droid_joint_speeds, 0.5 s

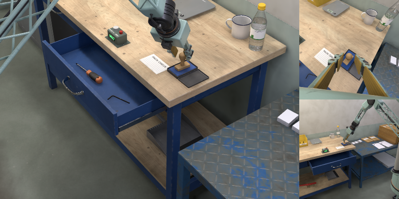R joints -9 51 91 61 13 102, 1038 224 253, 48 27 -83, 49 -87 0, 48. Torso joints 221. Camera 18 -1066 1399, 42 63 -65, 83 -56 -1

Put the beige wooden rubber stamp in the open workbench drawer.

[-0.01, 0.06, -0.05, 0.01, -0.01, -0.01, 0.73, 0.000]
